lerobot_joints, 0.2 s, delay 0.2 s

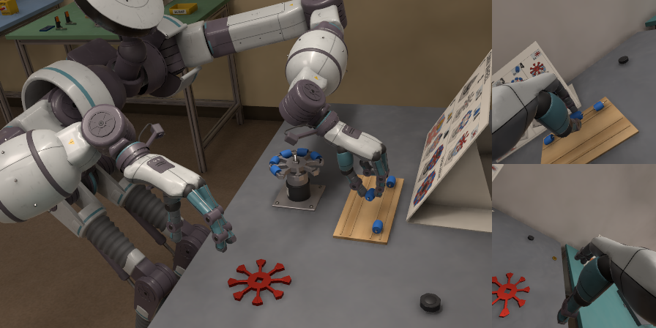R joints 65 85 -11 135 52 -77 55, 640 -417 202, 31 -12 -94, 94 -14 33, 119, tips 21 -14 152, 30 130 154, 6 130 155. L joints 137 30 -103 110 46 -78 93, 808 0 76, 21 3 -98, -97 -8 -21, 6, tips 22 -37 153, 24 -73 155, 8 -54 84. Torso joints 285. Camera 1196 -1034 815, -49 71 -50, 85 51 -13
{"right_j1.pos": 65.3, "right_j2.pos": 84.7, "right_j3.pos": -10.9, "right_j4.pos": 135.1, "right_j5.pos": 52.0, "right_j6.pos": -76.6, "right_j7.pos": 54.8, "right_grip.pos": 100, "right_thumb_x.pos": 21.4, "right_thumb_y.pos": -13.6, "right_thumb_z.pos": 151.9, "right_index_x.pos": 29.9, "right_index_y.pos": 129.6, "right_index_z.pos": 153.6, "right_middle_x.pos": 5.8, "right_middle_y.pos": 130.3, "right_middle_z.pos": 154.5, "left_j1.pos": 136.9, "left_j2.pos": 30.4, "left_j3.pos": -103.4, "left_j4.pos": 110.0, "left_j5.pos": 46.3, "left_j6.pos": -78.1, "left_j7.pos": 92.9, "left_grip.pos": 5, "left_thumb_x.pos": 21.5, "left_thumb_y.pos": -37.4, "left_thumb_z.pos": 153.1, "left_index_x.pos": 24.4, "left_index_y.pos": -73.3, "left_index_z.pos": 154.8, "left_middle_x.pos": 8.5, "left_middle_y.pos": -54.1, "left_middle_z.pos": 84.1, "t1.pos": 284.7}

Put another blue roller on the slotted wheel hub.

{"right_j1.pos": 65.2, "right_j2.pos": 84.5, "right_j3.pos": -10.8, "right_j4.pos": 135.1, "right_j5.pos": 51.8, "right_j6.pos": -76.8, "right_j7.pos": 54.6, "right_grip.pos": 100, "right_thumb_x.pos": 21.2, "right_thumb_y.pos": -13.5, "right_thumb_z.pos": 151.9, "right_index_x.pos": 30.0, "right_index_y.pos": 129.5, "right_index_z.pos": 153.6, "right_middle_x.pos": 5.7, "right_middle_y.pos": 130.2, "right_middle_z.pos": 154.5, "left_j1.pos": 139.1, "left_j2.pos": 35.9, "left_j3.pos": -103.5, "left_j4.pos": 118.1, "left_j5.pos": 42.3, "left_j6.pos": -68.6, "left_j7.pos": 84.0, "left_grip.pos": 0, "left_thumb_x.pos": 22.6, "left_thumb_y.pos": -46.0, "left_thumb_z.pos": 150.9, "left_index_x.pos": 25.7, "left_index_y.pos": -64.1, "left_index_z.pos": 151.9, "left_middle_x.pos": 8.5, "left_middle_y.pos": -54.1, "left_middle_z.pos": 79.3, "t1.pos": 285.3}
